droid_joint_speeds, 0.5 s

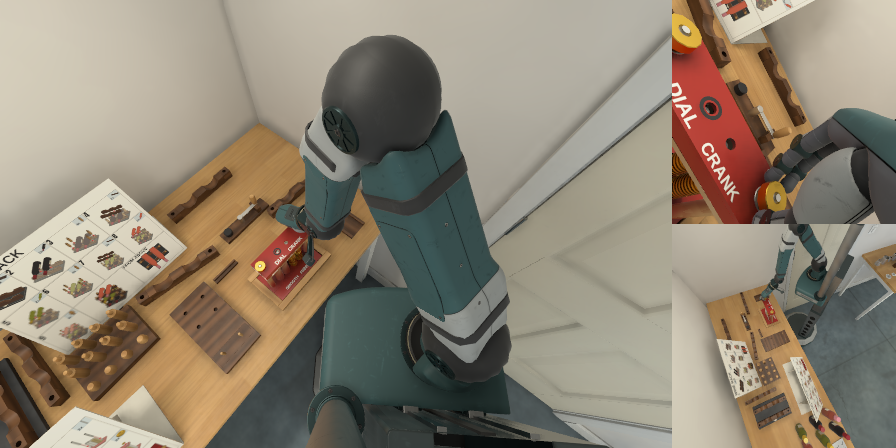R joints -46 32 140 -32 -25, 355 302 199, 25 -11 -96, 41 91 0, 24, tips 15 25 124, 24 62 126, 7 65 125. Torso joints 798. Base. Head 4 64. Camera 2 177 929, 44 3 -90, 6 -100 0

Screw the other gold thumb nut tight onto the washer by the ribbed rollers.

[0.01, 0.00, -0.01, 0.02, 0.05, 0.97, 0.006, 0.065, -0.022, -0.006, -0.027, -0.012, -0.002, -0.031, -0.013, 0.000, 0.000, 0.000, 0.000, 0.00, 0.00]
